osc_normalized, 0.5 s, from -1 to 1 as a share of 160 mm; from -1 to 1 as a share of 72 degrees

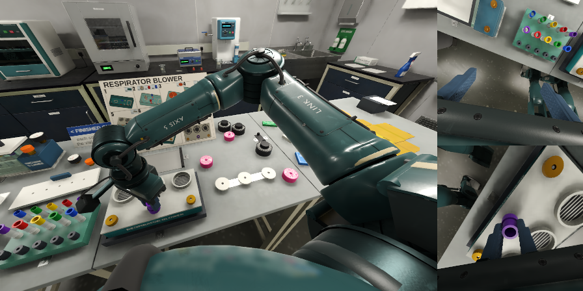R 360 45 96, 1 0 -100, 75 66 1, 24. L 373 424 265, 0 0 -100, 0 -100 0, 110. Base. Head -26 41. Camera 105 -37 477, 68 -33 -66, -43 -90 0

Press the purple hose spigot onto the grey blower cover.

[-0.002, 0.003, -0.102, 0.000, 0.000, 0.000, 0.71, 0.000, 0.000, 0.000, 0.000, 0.000, 0.000, -1.00, 0.000, 0.000, 0.000, 0.000, 0.000]
